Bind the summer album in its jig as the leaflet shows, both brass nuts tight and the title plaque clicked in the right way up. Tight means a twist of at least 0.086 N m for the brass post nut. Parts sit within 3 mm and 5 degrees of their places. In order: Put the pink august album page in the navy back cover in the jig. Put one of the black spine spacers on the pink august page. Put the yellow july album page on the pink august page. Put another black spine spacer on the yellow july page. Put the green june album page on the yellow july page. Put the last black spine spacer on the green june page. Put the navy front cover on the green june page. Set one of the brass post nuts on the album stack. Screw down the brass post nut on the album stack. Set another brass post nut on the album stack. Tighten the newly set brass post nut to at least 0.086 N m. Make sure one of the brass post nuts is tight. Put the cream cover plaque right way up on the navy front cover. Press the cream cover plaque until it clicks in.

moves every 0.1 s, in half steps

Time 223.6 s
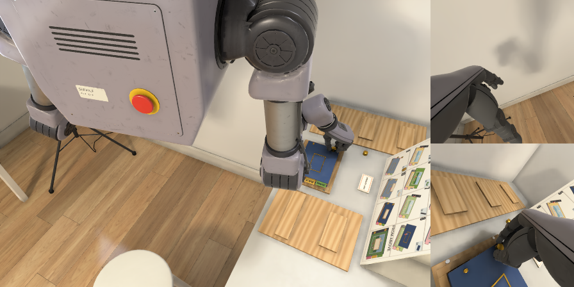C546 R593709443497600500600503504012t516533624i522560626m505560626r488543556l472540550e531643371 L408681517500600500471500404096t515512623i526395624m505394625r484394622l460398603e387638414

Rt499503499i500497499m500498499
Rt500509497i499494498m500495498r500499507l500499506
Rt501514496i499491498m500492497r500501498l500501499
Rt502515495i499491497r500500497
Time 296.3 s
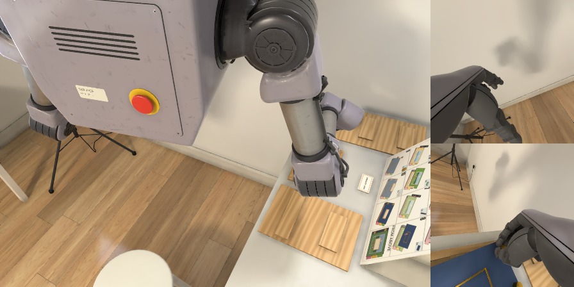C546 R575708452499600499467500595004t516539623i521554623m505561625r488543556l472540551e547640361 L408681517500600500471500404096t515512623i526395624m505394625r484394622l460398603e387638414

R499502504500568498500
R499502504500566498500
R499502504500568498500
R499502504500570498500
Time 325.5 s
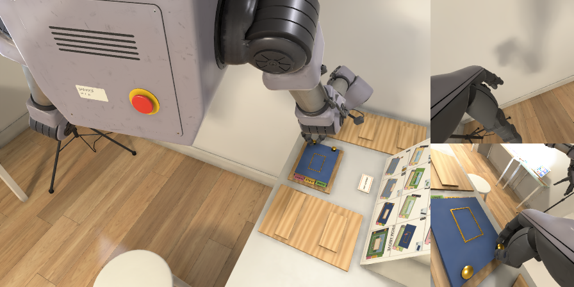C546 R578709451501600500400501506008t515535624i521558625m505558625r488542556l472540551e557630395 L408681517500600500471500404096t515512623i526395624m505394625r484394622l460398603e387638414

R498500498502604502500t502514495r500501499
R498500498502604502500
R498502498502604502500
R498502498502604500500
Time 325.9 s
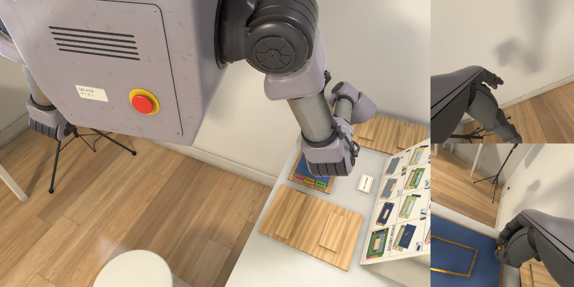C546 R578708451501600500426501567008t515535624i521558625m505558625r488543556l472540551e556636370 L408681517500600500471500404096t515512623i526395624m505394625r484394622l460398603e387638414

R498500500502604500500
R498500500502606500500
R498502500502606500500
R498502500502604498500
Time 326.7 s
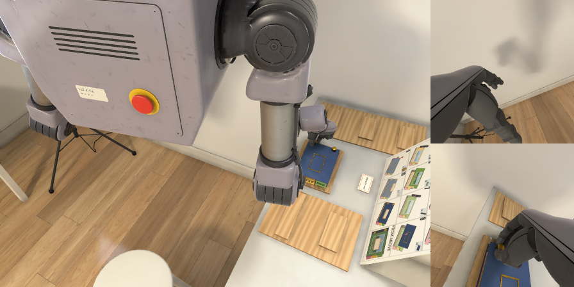C546 R577709451499600501572500570008t515536624i521559625m505558625r488543555l472540551e525644362 L408681517500600500471500404096t515512623i526395624m505394625r484394622l460398603e387638414

R498500502498604498500
R500500502498604498500
R500500502498606498500
R500500502498604498500
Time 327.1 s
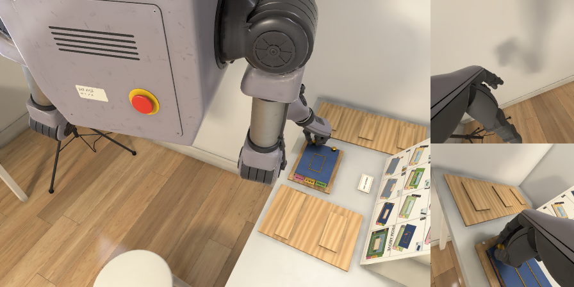C546 R577709451499600501599500510008t515536624i521559625m505558625r488543555l472540551e519643378 L408681517500600500471500404096t515512623i526395624m505394625r484394622l460398603e387638414

R500500502498606498500
R500500502498604500500
R502500502498604500500
R502500500498602500500
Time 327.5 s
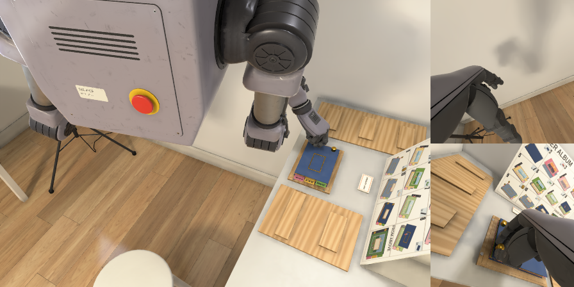C546 R578709452500600502572501430008t515536624i521559625m505558625r488543555l472540551e525637398 L408681517500600500471500404096t515512623i526395624m505394625r484394622l460398603e387638414

R502500500498600500500
R500498500498584502500
R500498500498562502500t502510497i500494498m500495498
R500500498498532502500t501503499i500498499m500498499
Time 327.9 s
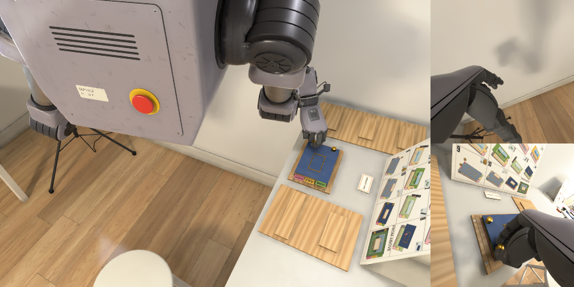C546 R578709452501600501519501402008t515536624i521559625m505558625r488543555l472540551e534629413 L408681517500600500471500404096t515512623i526395624m505394625r484394622l460398603e387638414

Rt500499500i500501500m500501500
hold
R498500500498496500500i500501500m500501500
R498500500498480500500t500500499i500501500m500501500
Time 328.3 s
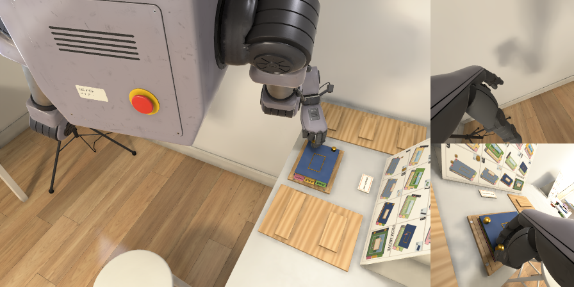C546 R578709452501600500515500401011t515533624i522560625m505559625r488543555l472540551e535627414 L408681517500600500471500404096t515512623i526395624m505394625r484394622l460398603e387638414

R498500500500456500500t500498500i500503500m500503500
R498500498500428500500t500496500i500504500m500505500
R498500498500408500500m500503500
R498502500500400500500m500502500r500498504l500499503
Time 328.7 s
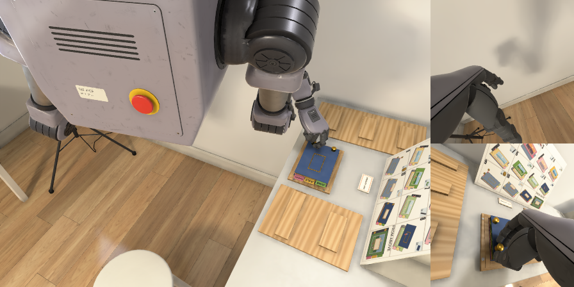C546 R578709452500600500559500419018t515531624i522564625m505564625r488543555l472540551e528635403 L408681517500600500471500404096t515512623i526395624m505394625r484394622l460398603e387638414

R500500498500396498500t500498500i500501500m500501500r500499505l500498505
R498500498502394498500r500500506l501498506
R498500498502396500500r500499506l500499505
R500500498502394500500r500499505
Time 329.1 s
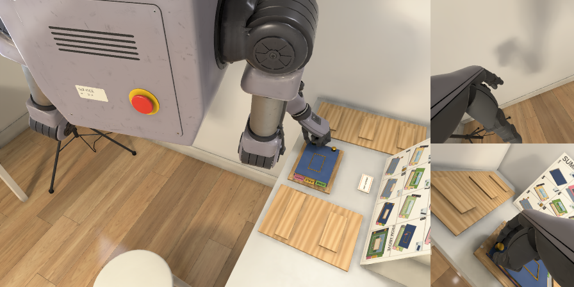C546 R577709451499600500599500483021t514529624i522565625m505565625r488542562l473538557e520642383 L408681517500600500471500404096t515512623i526395624m505394625r484394622l460398603e387638414

R502500500502396500500r500498504l500500502
R500500498502394500500
R500498500502396500500
R502498498502394500500
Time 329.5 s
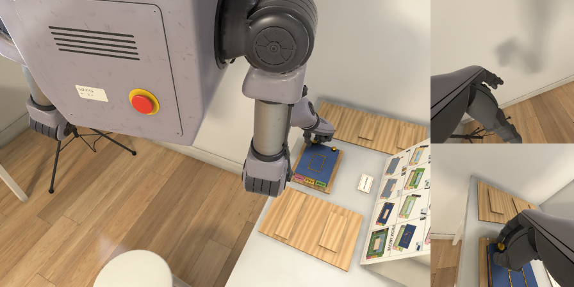C546 R577709451500600499582501557021t514529624i522565625m505565625r489540566l473538559e522644366 L408681517500600500471500404096t515512623i526395624m505394625r484394622l460398603e387638414

R502498500502396500500
R502500500502396500500
R502500500502396502500
R502498502500396502500t500499501
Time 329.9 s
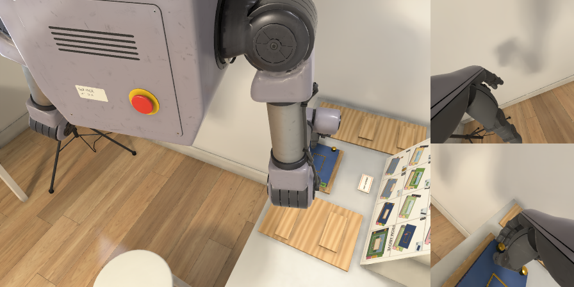C546 R577709451501600500520500598021t515529624i522565625m505565625r489540566l473538559e537642357 L408681517500600500471500404096t515512623i526395624m505394625r484394622l460398603e387638414

R502498500500394502500t500499501
R502498502501394504500
R500500498499394504500
R500500500498394502500
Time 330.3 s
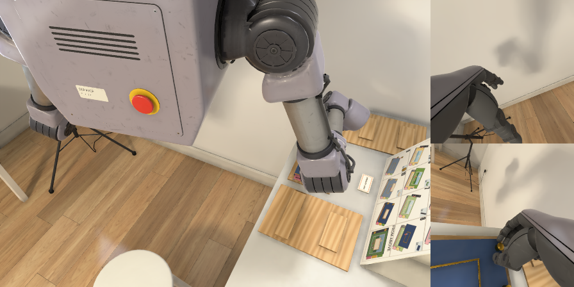C546 R578709451502600500446501584022t515528625i522565625m505565625r489540566l473538559e553638365 L408681517500600500471500404096t515512623i526395624m505394625r484394622l460398603e387638414

R502498502500394502500
R502498500498396502500
R500500500498396502500
R498500502498394502500
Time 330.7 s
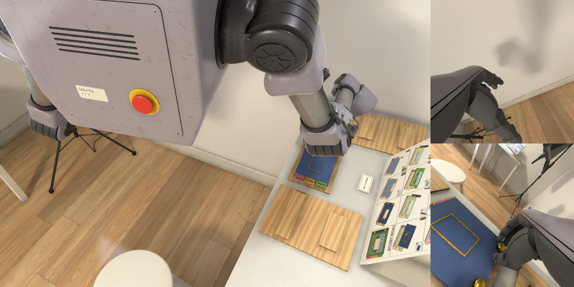C546 R578709451502600501405501532022t515528625i522565625m505565625r489540566l473538559e558632388 L408681517500600500471500404096t515512623i526395624m505394625r484394622l460398603e387638414

R498498502496398501500
R498498500496416501500
R498498500498440500500
R500498500498466500500
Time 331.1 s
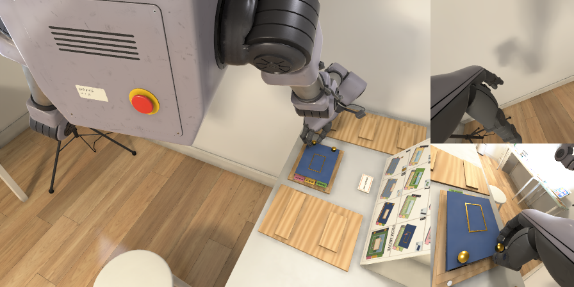C546 R578709451500600501407500463022t515528625i522565625m505565625r489540566l473538559e555624409 L408681517500600500471500404096t515512623i526395624m505394625r484394622l460398603e387638414

R500498500
hold
hold
Rt500503500i500499500m500499500
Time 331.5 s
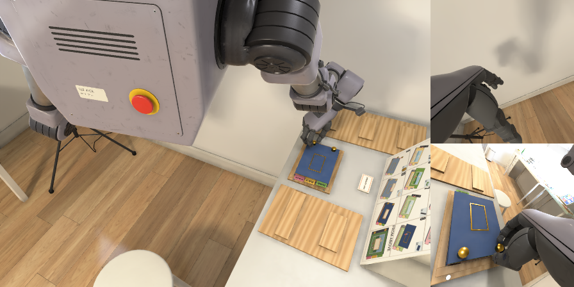C546 R578708451500600500409500458022t515528625i522565625m505565625r489540566l473538559e554623411 L408681517500600500471500404096t515512623i526395624m505394625r484394622l460398603e387638414

R502500500t500506500i500496500m500496500
hold
Rt500505500i500495500m500496500
Rt500505500i500495500m500496500
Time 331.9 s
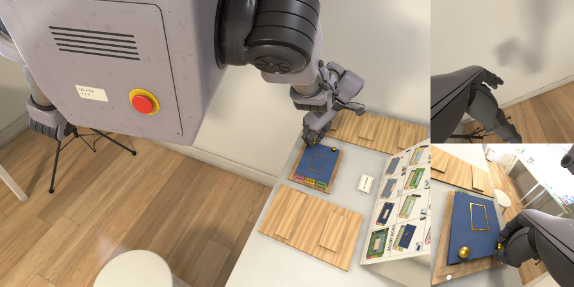C546 R578708451500600500409500458012t515534625i522561625m505561625r489540566l473538559e554622411 L408681517500600500471500404096t515512623i526395624m505394625r484394622l460398603e387638414

Rt500505500i500495500m500496500
Rt500501500i500499500m500501500
Rt501506498i500497499m500498499
Rt501512496i500494498m500496498r500500497l500500498
Rt502515494i499492497m500493497
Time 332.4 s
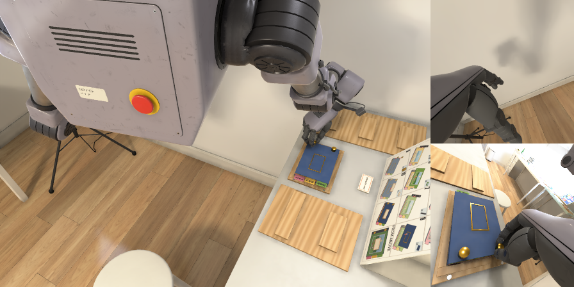C546 R578708451500600500409500458009t515536625i522560626m505560625r489540564l473538558e554623411 L408681517500600500471500404096t515512623i526395624m505394625r484394622l460398603e387638414

Rr500500497l500500497
Rt502514495i499491497m500493497r500500497
Rr500500497l500500498
Rl500500498
R498500500500504500500t502516495m500492497r500501497l500500498
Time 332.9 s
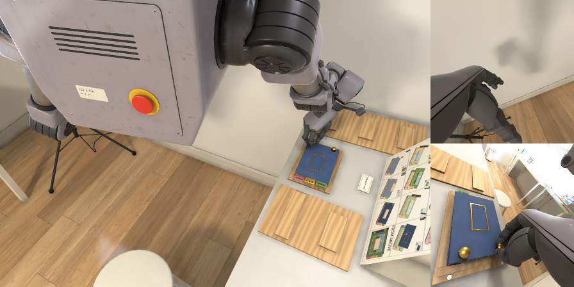C546 R578709451500600500409500458008t515536624i521559625m505559625r489540560l473538555e554622411 L408681517500600500471500404096t515512623i526395624m505394625r484394622l460398603e387638414

R498500500500522500500t502517494i499491497l500500498
R500500498500544500500r500501497l500501498
R502500498500572500500r500501498l500501498
R502502498500592500500
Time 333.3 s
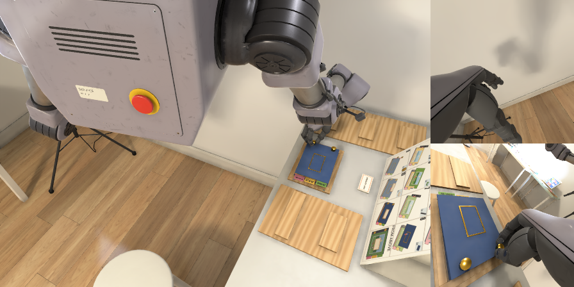C546 R578709451501600500401501489007t515536624i521559625m505559625r488541557l473538553e556628401 L408681517500600500471500404096t515512623i526395624m505394625r484394622l460398603e387638414

R499502496502602500500
R497500496502598500500r500501499l500501499
R497500496502576502500
R498500498502552502500
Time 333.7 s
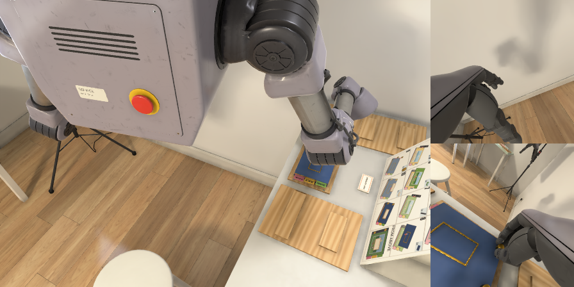C546 R578708450501600500412501548007t515536624i521558625m505559625r488542556l473539552e557635378 L408681517500600500471500404096t515512623i526395624m505394625r484394622l460398603e387638414

R500500500502538502500
R500500500500534500500
R500500500500534500500
R500502500502540500500
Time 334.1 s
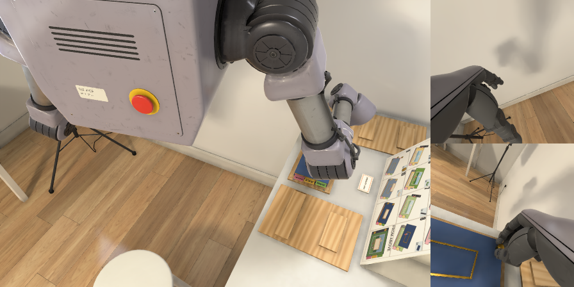C546 R578708451500600500432500573007t514536624i521558625m505559625r488542556l472539552e556636370 L408681517500600500471500404096t515512623i526395624m505394625r484394622l460398603e387638414

R500502498500564500500
R498502498500588500500
R496502499500600500500
R496502501500604498500
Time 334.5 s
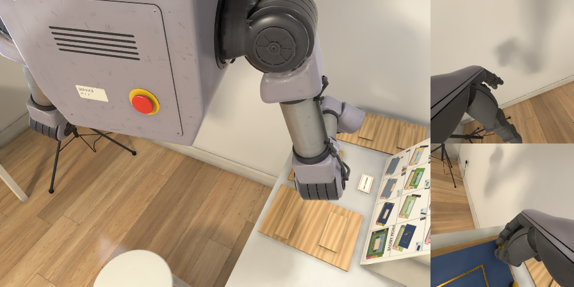C546 R577709450499600500484500599007t515537624i521558625m505559625r488542556l472539552e547640358 L408681517500600500471500404096t515512623i526395624m505394625r484394622l460398603e387638414

R498502500500604498500m500491496r500501500l500501499
R498502500502606498500
R498502502500604498500
R498502502500604498500
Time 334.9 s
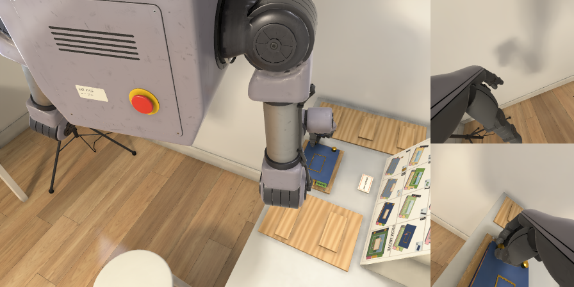C546 R577709451499600500557500582007t515537624i521559625m505559625r488543556l472540551e528643360 L408681517500600500471500404096t515512623i526395624m505394625r484394622l460398603e387638414

R498502502500604498500
R498502502498604498500
R500502502498606498500
R500502502498606498500
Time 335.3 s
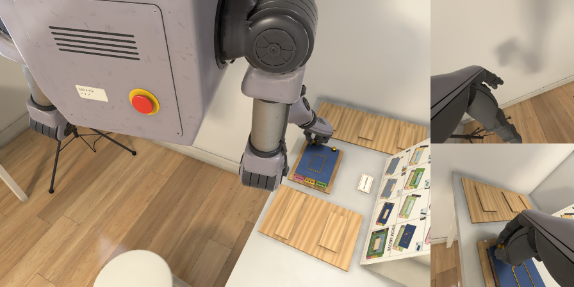C546 R577709452500600501598500519007t515537624i521558625m505559625r488543556l472540551e519644373 L408681517500600500471500404096t515512623i526395624m505394625r484394622l460398603e387638414

R500502502498604500500
R500500502498606500500
R500500502496604501500
R500502500496604501500
